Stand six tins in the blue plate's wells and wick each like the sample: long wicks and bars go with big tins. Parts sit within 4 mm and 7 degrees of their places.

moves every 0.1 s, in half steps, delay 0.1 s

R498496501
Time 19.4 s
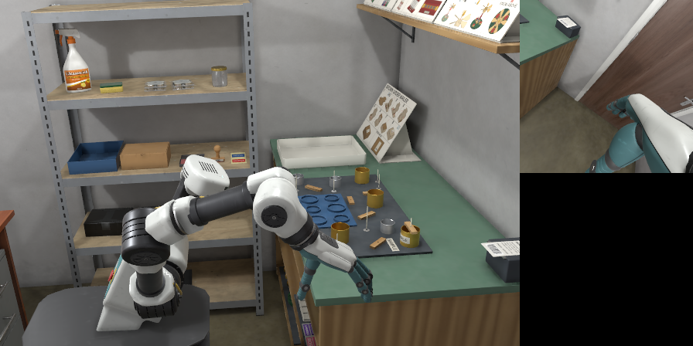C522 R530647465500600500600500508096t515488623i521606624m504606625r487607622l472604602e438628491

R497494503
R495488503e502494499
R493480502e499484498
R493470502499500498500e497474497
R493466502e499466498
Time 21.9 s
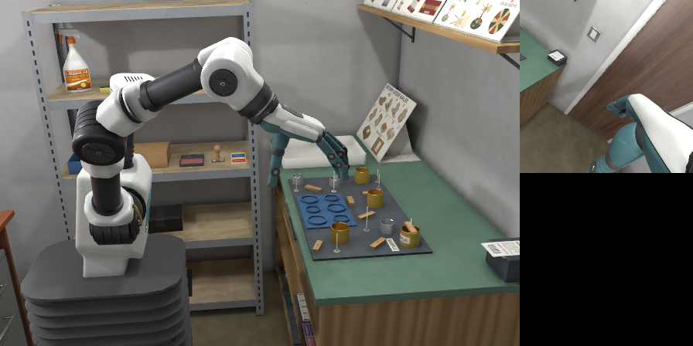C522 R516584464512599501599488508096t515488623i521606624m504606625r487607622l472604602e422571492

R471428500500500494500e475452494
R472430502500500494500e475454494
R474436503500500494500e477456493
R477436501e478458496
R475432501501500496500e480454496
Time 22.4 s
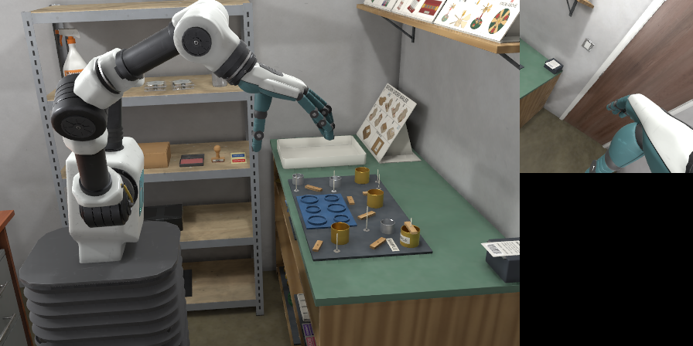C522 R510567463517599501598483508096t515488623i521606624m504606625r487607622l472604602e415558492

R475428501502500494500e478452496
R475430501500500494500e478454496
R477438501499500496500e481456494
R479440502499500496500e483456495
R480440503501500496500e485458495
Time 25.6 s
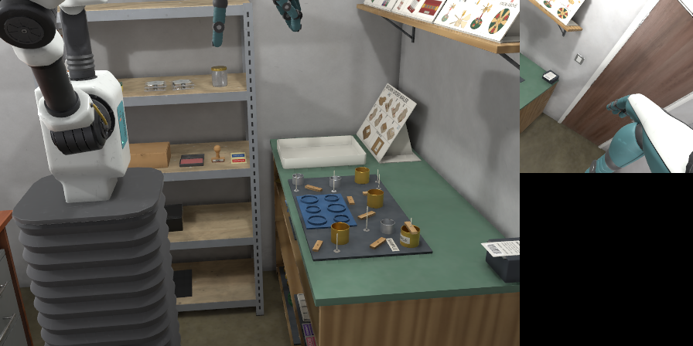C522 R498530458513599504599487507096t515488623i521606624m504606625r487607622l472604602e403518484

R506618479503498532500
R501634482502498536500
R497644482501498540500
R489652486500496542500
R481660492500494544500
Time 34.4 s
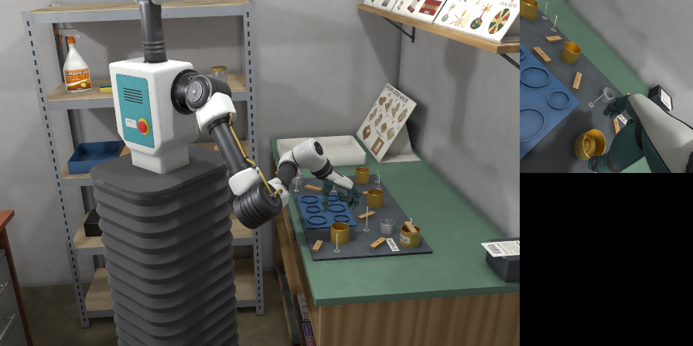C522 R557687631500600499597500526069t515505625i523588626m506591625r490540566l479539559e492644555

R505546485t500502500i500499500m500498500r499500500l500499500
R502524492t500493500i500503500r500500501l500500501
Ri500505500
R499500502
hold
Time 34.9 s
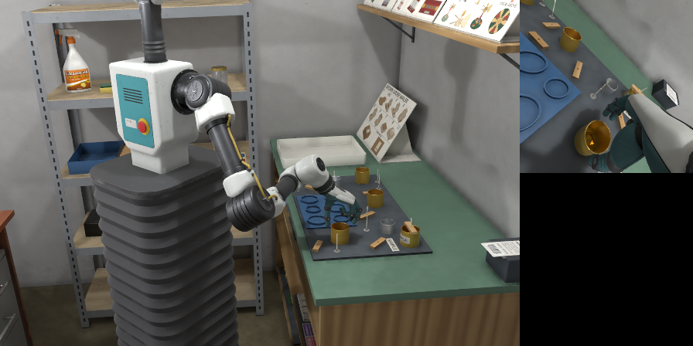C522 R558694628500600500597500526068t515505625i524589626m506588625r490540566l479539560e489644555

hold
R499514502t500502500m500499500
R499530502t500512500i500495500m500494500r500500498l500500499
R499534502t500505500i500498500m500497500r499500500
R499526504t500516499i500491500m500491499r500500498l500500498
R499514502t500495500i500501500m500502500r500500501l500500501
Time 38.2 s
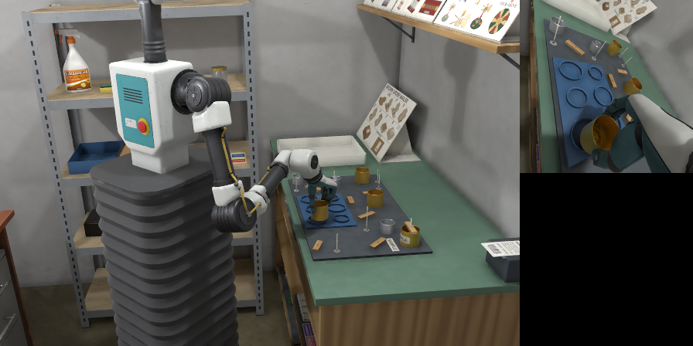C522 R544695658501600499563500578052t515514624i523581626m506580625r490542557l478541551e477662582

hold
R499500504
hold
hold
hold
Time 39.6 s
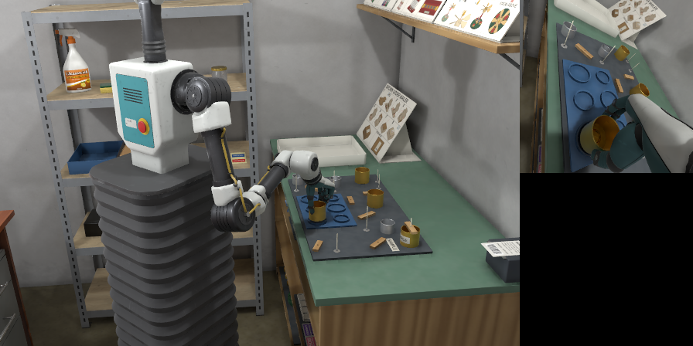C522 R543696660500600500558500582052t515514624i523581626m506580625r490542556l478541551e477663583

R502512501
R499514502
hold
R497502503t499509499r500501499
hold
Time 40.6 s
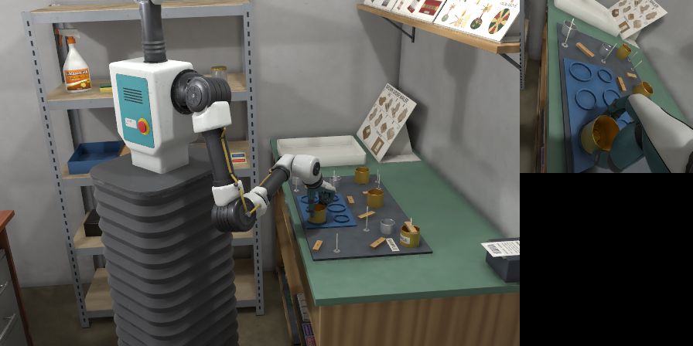C522 R543699660498600502558500582053t514513624i523581626m506581625r490543556l478541551e477663582

Rt500496500i500504500m500504500
Rt500494500i500505500m500506500r500499502l500499501
Ri500503500r500498506l501498505
Rr500499504l500499504
Rr500497504l500499503
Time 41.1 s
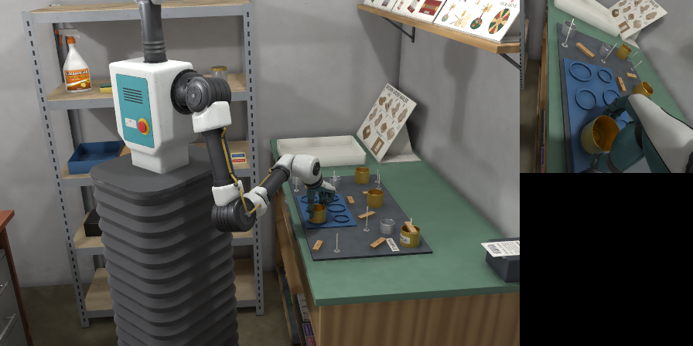C522 R543699660498600502558500582065t514507624i524587626m506587625r490541560l478540555e477663582

R498490501499500498500r500498503l500500502
R498476501497500495500r500498503
R511464497r500500502l501500502
R534460489499500498500r500500502
R562466481l500500502
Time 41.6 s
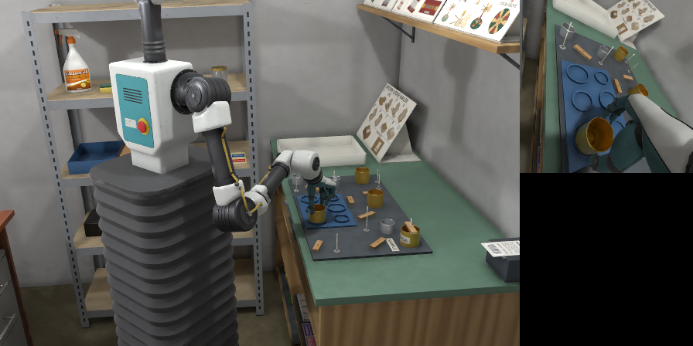C522 R545694660500600500558499582065t515506624i524587626m506587625r490539564l479539557e478662582

R583478473r500501501l500500502
R597488468r500501501
R597494468
R597494468
R597494468
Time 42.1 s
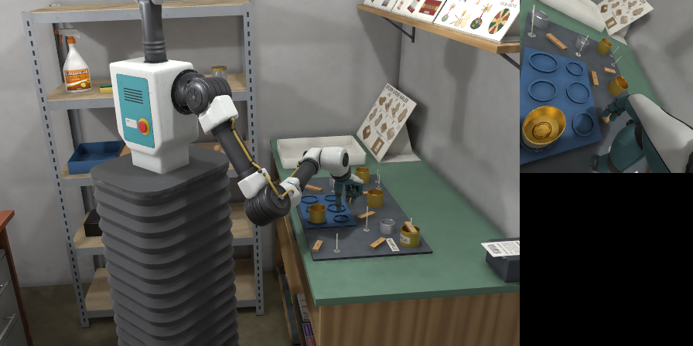C522 R570691651500600500558500582065t515506624i524587626m506587625r490540566l478539559e503648572

R598498466
R600502465
R593508469
R581516474
R556526481
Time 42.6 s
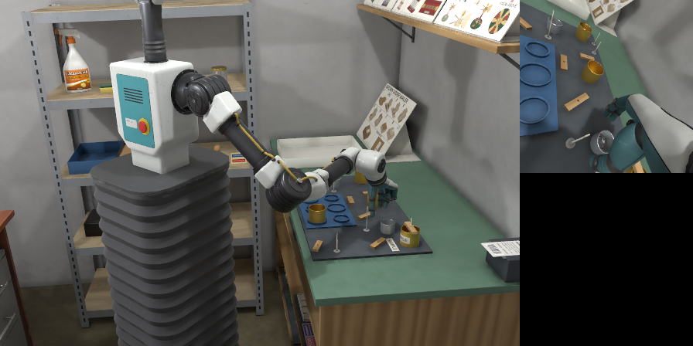C522 R595693643500600500558500582065t515506624i524587626m506587625r490540566l478539559e515642578

R533530489
R512522495
hold
R498500499
hold
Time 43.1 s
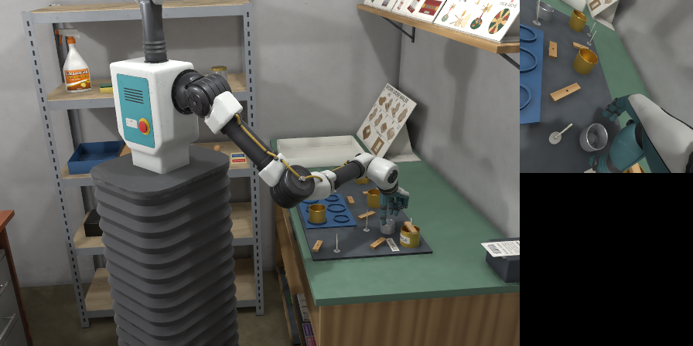C522 R599698642500600500558500582065t515506624i524587626m506587625r490540566l478539559e517643582

hold
R498496501
hold
R498494501
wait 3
R498504501t500506500i500496500m500495500
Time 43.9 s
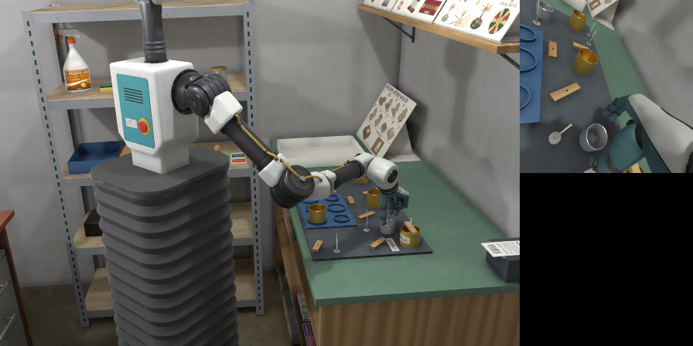C522 R599698642501600500558500582065t515506624i524587626m506587625r490540566l478539559e517643582

R496514501
R496524501t500506500i500496500m500495500
R498528499t500502500i500499500m500499500
R498524501t501506500i500497500m500497500r500501499l501500499
R496516501t500501500i500499500m500499500r500501500l501500500
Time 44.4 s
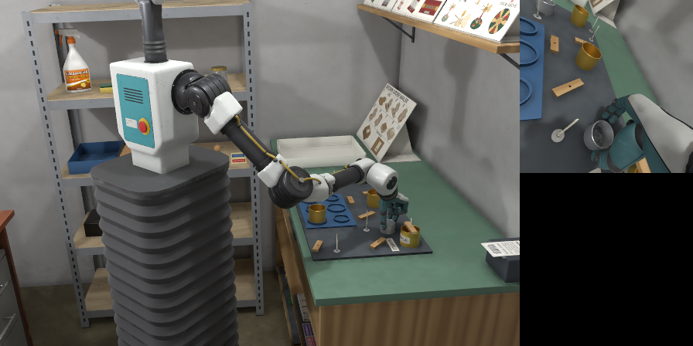C522 R599704642500600500558500582053t515514624i523582626m506582625r490540565l479539559e516645585

Rt500506500i500497500m500496500r500500499l500500499
Rt500498500i500499500m501500500r500500501l500500501
hold
Rm500501500
hold
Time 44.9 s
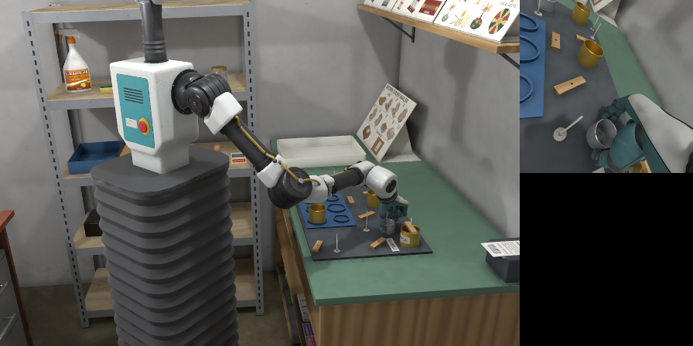C522 R599705642501600500558500582051t515514624i523580626m506580625r490540566l479539560e515645586

Rt500505500i500495500m500495500
hold
Rt500505500i500495500m500495500
Rt500504500i500494500m500495500
Rt500499500i500499500m500495500
Rt500501500i500498500m500499500
Rt500507499i500497499m500499499r500500499l500500499
R498498499t501511499i500495499m500498499r500500497l500500497
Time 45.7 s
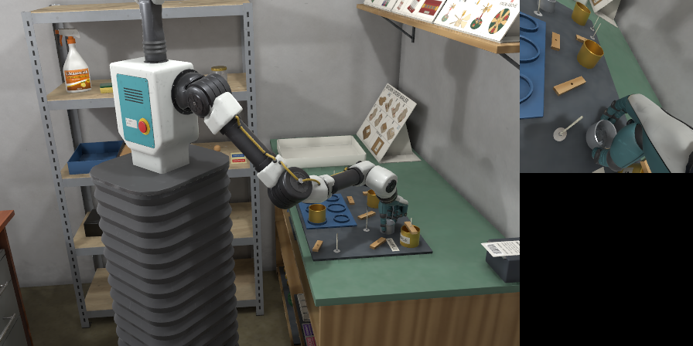C522 R599705642501600500558500582042t515517624i524574626m507573626r490540566l479539560e515645586

R497490503l501500497
R495474509498500499500i499494499m500496499r500500497
R490464528r500500497l501501498
R478466554l500500498
R463474577r500500497l500500498
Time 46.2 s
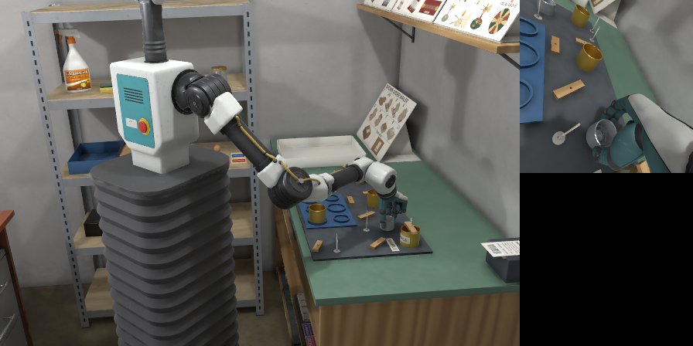C522 R598701645501600499558500582040t515518624i524574625m507573625r490540562l479540556e515646587

R444482590r500500497l500500498
R424488580
R404494555r499501497l500501498
R396498525
R401500504
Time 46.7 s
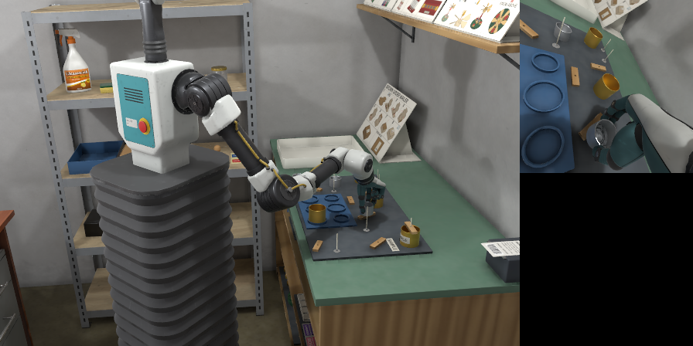C522 R580698663501600499558500581040t515518624i524574625m507573625r490541558l479541553e502656593

R420502495r500501499l500501499
R442510493
R466510496
R484504497r500502499
R496498501499500502500
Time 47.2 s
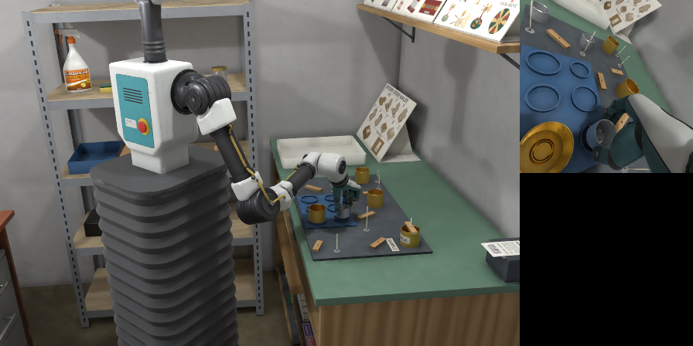C522 R564700662501600499558500581040t515518624i524574625m507573625r490542556l478542551e493659587

hold
hold
hold
hold
R499502502
R499508502
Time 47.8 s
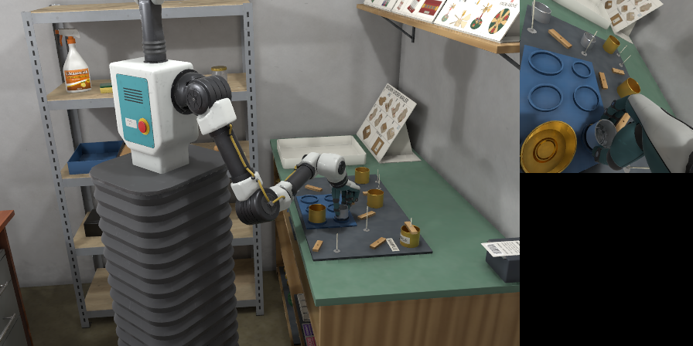C522 R564700662500600499558501581040t515518624i524574625m507573625r490543556l478542551e493659588

R499514502
R499514502
R498508501
hold
hold
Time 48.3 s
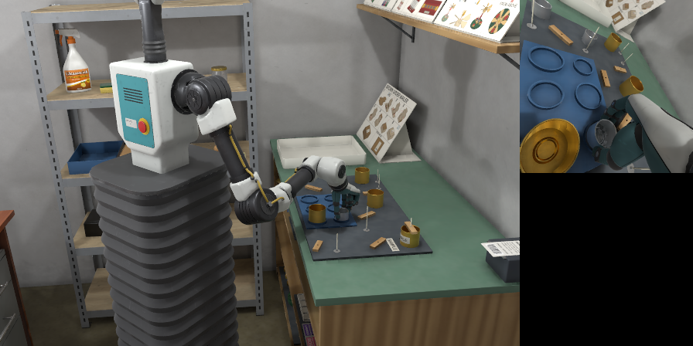C522 R564703662500600499558501582040t515518624i524574625m507573625r490543556l478542551e492660589

hold
Rt500505500i500497500m500498500
Rt500499500i500499500m500499500
Rt500498500i500502500m500502500
Rt500496500i500504500m500505500
Rt500491500i500511500m500512500r500499502l500499501
Rt500488500i500513500m500513500r500496503l500500503
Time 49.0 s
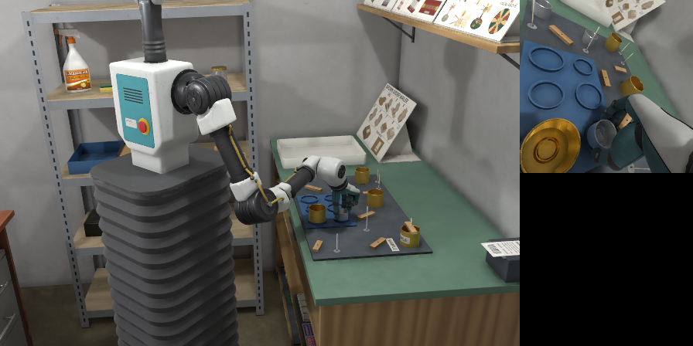C522 R564703662500600499558501581047t515515625i524577626m507577626r490543556l478542551e492660589

Rt500491500r500499505l500499504
Rr500499503
Rt500499500r500501505l501498504
hold
R500490500502500501500r500501503l501499503
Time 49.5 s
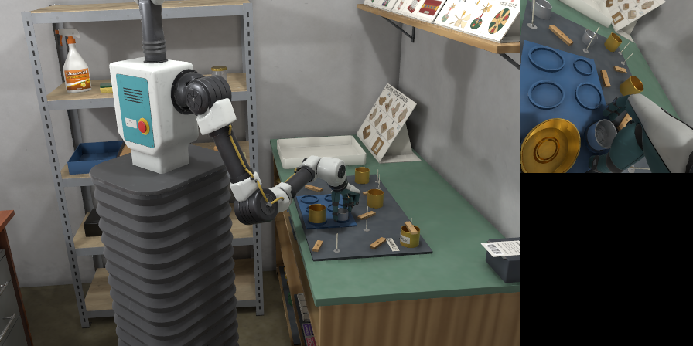C522 R564703662500600499558501581069t515504625i524589626m507588625r490541562l478540557e492660589

R500476500r500500502
R507460506
R518450518r500499501l500500501
R535452536r500499501
R555464552
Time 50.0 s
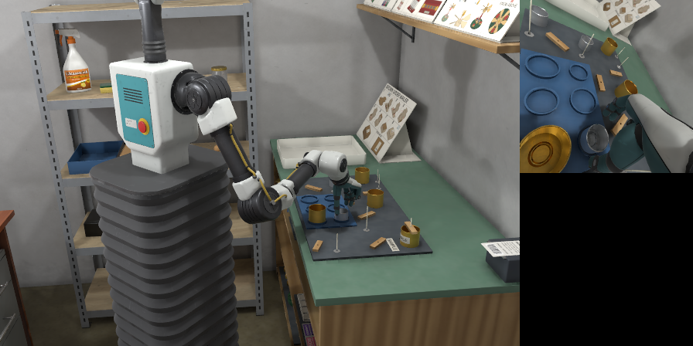C522 R567696664500600500558500581069t515504625i524589626m507588625r490541565l479539559e497658591

R571478563
R574488566
R574492566
R574494566501498498500
R569496562
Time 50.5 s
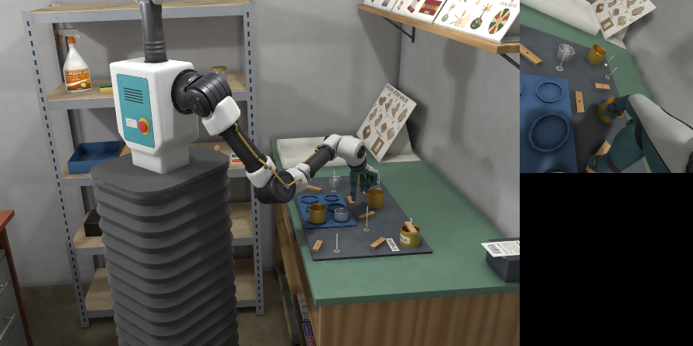C522 R585692680499600500558501582069t515504625i524589626m507588625r490540566l479539560e509651617

R563498556
R550502544
R535506529
R518508516
hold
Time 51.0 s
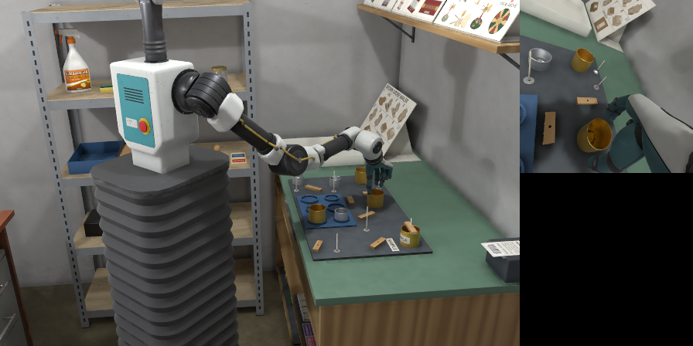C522 R599693692499600500557500582069t515504625i524589626m507588625r490540566l479539560e517639633

hold
hold
hold
R498512501t500503500i500498500m500498500
R498528499i500499500l500500499
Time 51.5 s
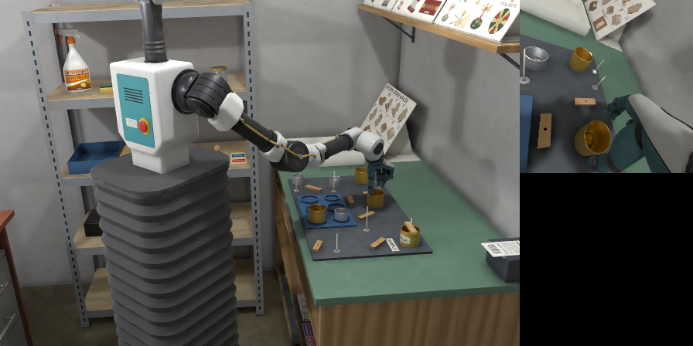C522 R599694693500600500557500582069t515504625i524589626m507588625r490540566l479539560e517639633

R498534499i500498500l501500500
R498526499t500502500m500498500
R496514499t500500499m500499500
Rt500503500i500499500m500498500
Rt500499500m500501500
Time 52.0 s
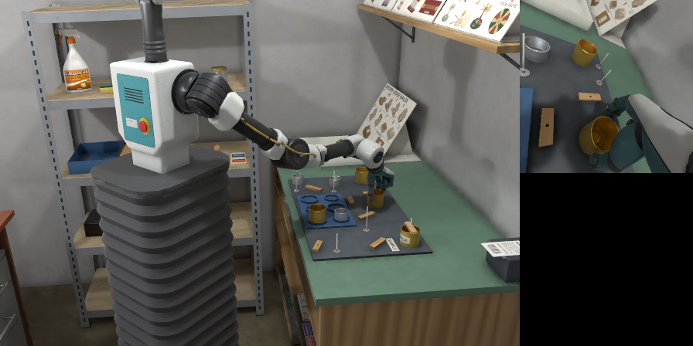C522 R599701693500600500557500582063t515508624i524586626m507586626r490540566l479539560e518638635

Rt500499500
hold
Rt500504500i500496500m500495500
Rt500505500
Rt500505500i500496500m500495500
Rt500504500i500495500m500495500
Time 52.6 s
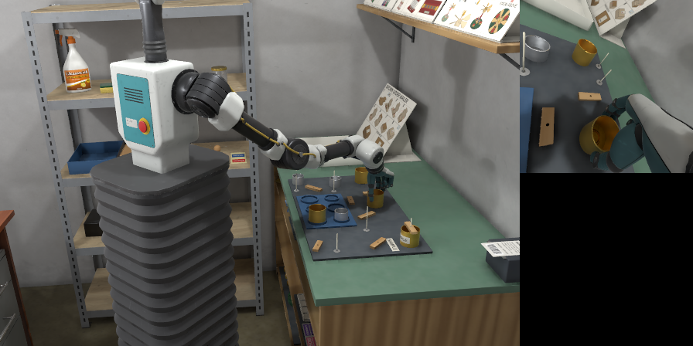C522 R599701693500600500557500582054t515511624i524581626m507581626r490540566l479539560e518638635

Rt500499500i500495500m500495500
Rt500501500i500500499m500499500
Rt500506499i500500499m500499499r500500499l500500499
Rt501512499i499498500m500498499r500500497l500500497
R496488499t501510499i499496500
R494476500i499494500m500494499r500500497l500500497
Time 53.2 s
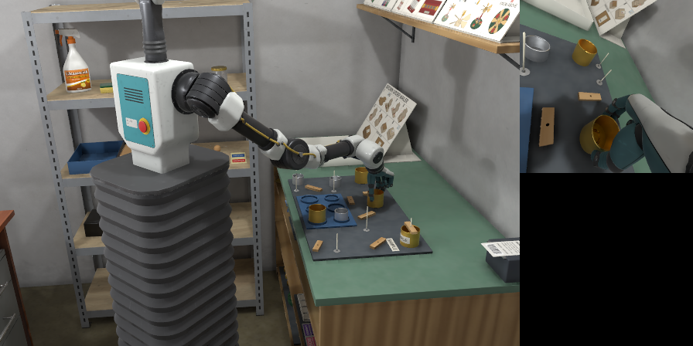C522 R599701693500600500557500582053t515513624i524581625m507581625r490540564l479539558e518638635

R480466496499498498500t500508500r500500497
R455466491498494499500l501501498
R432470484500492500500r500500497l501501498
R414480481500490500500
R406488478500488500500t500510499r500500497l500500498
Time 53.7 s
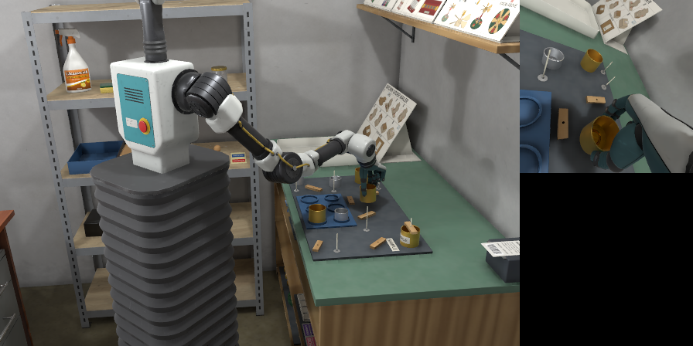C522 R587694690501600500553500585052t515512625i523580625m507579625r491540560l479540554e509650624

R402494479499488502500
R408498481499488502500
R416502481499488502500r499501499l500501499
R434504484499490502500
R453508490
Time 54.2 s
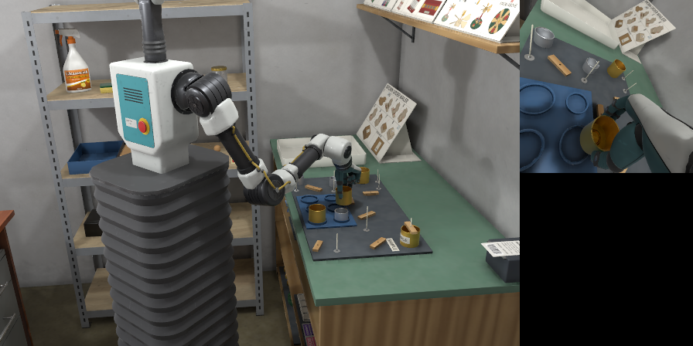C522 R566694684501600500544500590052t515512624i523580625m507579625r490541557l479541552e496659613

R472508496499496502500r500501499l500501499
hold
hold
R498498499r500502499
hold
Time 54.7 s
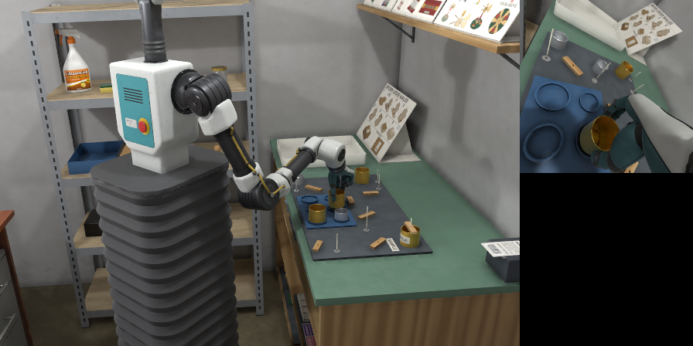C522 R563696684500600499543501590052t515512624i523580625m507579625r490543556l478542551e494660611

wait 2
R498502499504500501500
R498508499
R497514497504500501500
R496514501
hold
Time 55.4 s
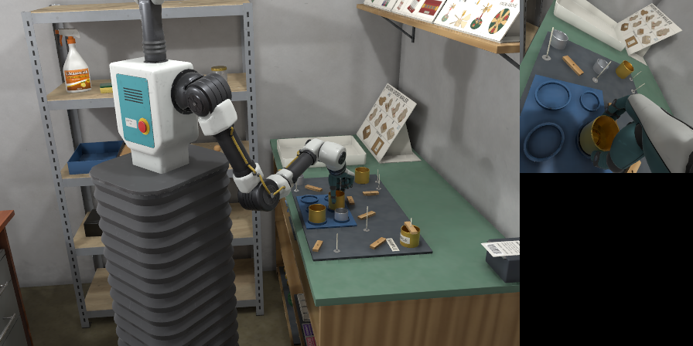C522 R563698684499600502543499590052t515512624i523580625m507579625r490543556l478542551e494661610

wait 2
Rt500505500i500498500m500498500
Rt500501500i500499500m500499500
R500498500t500498500i500502500m500502500
Rt500496500i500504500m500504500
Rt500492500i500509500m500509500r500499502l500499501
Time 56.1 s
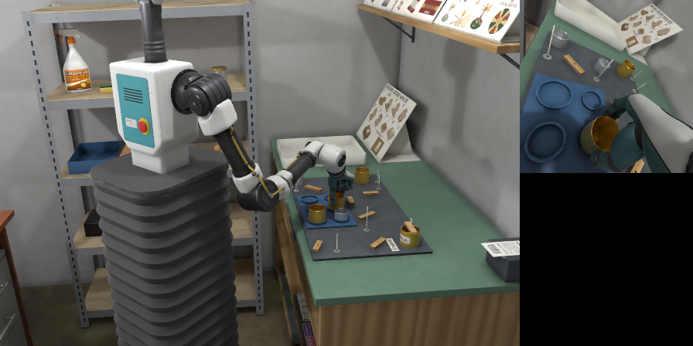C522 R562699684499600502543499590055t515511625i524580625m507580626r490543556l478542551e493661610

Rt500494500r500496503l501497503
Rt500497500i500504500r500499505l500498505
Rr500499504l500499503
R496488501498500499500l500500502
R496474501497500497500r500501504l501500502
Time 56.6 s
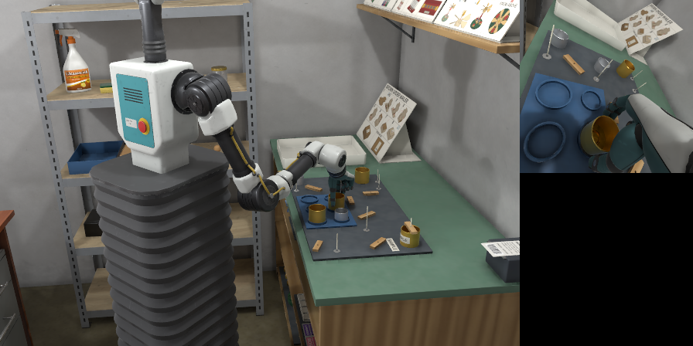C522 R563699684499600502543499590070t515504625i524589626m507589626r490541561l478539555e494661610

R507458504497500497500r500501504
R524450509496498499500r500500502l500500502
R546456514498496499500r500499501l500500502
R563476519500494500500r500499501
R564496517500494500500l500500502
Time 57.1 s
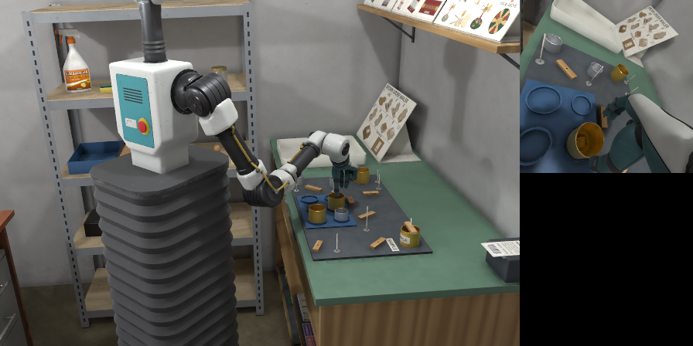C522 R569690686501600500541500591070t515504625i524589626m507589626r490541565l479539558e502656615

R546506514500496500500
R525508507
R508502502501498498500
hold
hold
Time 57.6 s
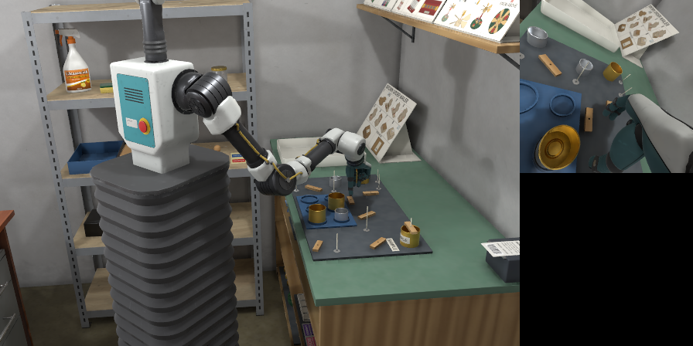C522 R578692688500600500538500592070t515504625i524589626m507589626r490540566l478539560e507653619

R498496499
hold
hold
B502501501
B509505503
B518509505
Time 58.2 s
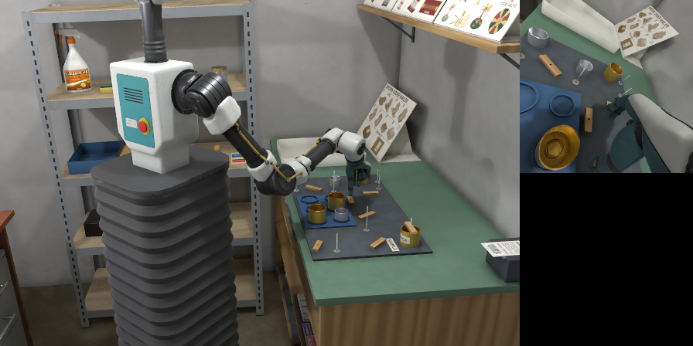C522 R578691689501600500538500593070t515504625i524589626m507589626r490540566l478539560e507653621

B527514507
B535518509
B541521511
B543523512
B543523512
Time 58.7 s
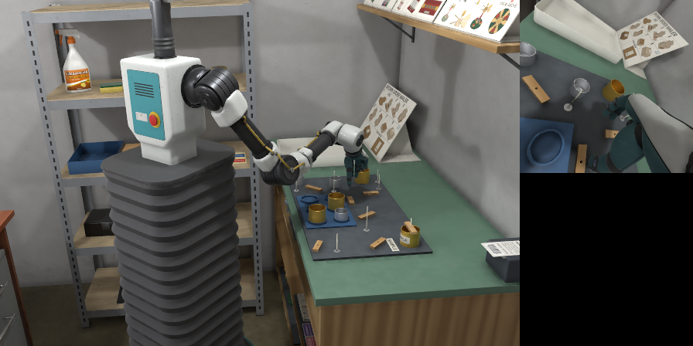C522 R581692716501600500534500594070t515504625i524589626m507589626r490540566l478539560e512653645

B541522511
B537519510
B531516509
B522512507
B514507504
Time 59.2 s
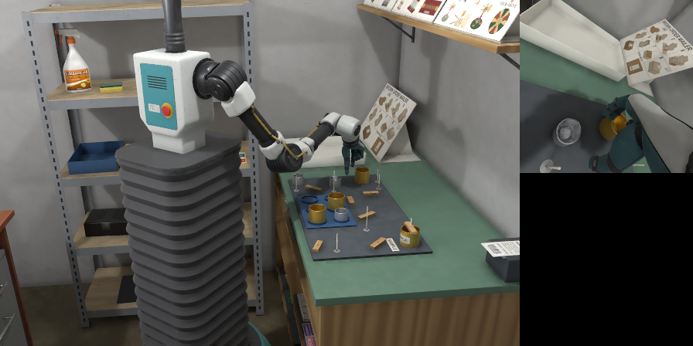C522 R582692742501600499531500595070t515504625i524589626m507589626r490540566l478539560e515653667

hold
hold
hold
hold
hold
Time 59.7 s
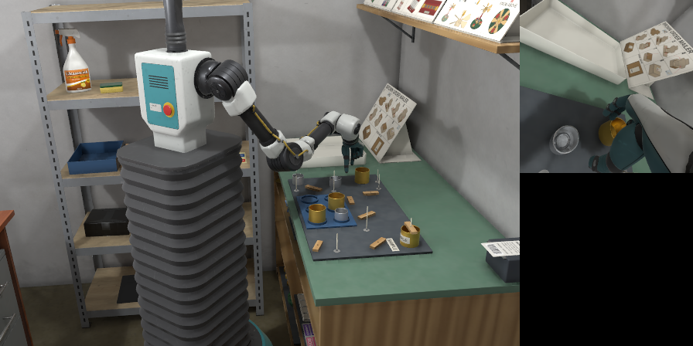C522 R582692742501600500531500595070t515504625i524589626m507589626r490540566l478539560e516653668

hold
hold
hold
hold
R512496503
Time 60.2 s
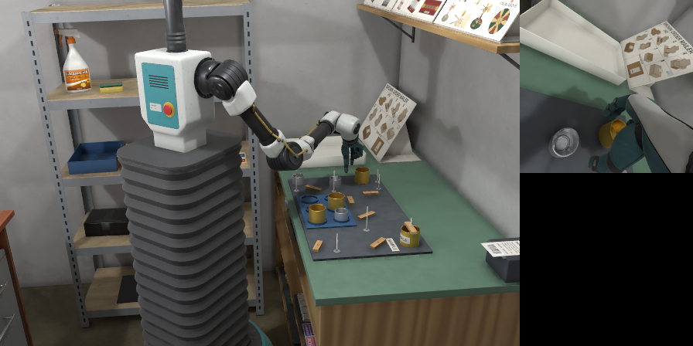C522 R582692743501600500531500595070t515504625i524589626m507589626r490540566l478539560e516653669

R530496511500498500500
R555496518500494500500
R567498522500494500500
R557504519500494500500
R538508511
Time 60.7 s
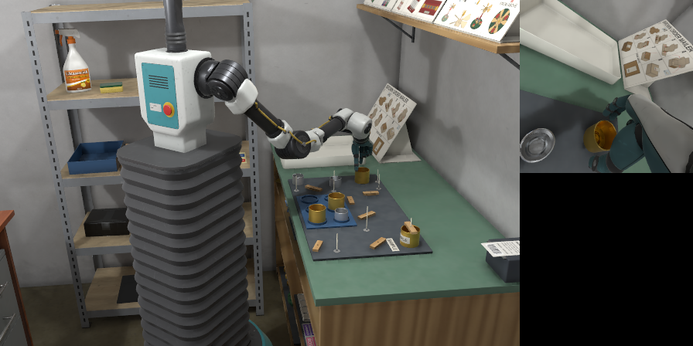C522 R595693748500600500527501596070t515504625i524589626m507589626r490540566l478539560e525642679

R518504503501498498500
hold
hold
hold
hold
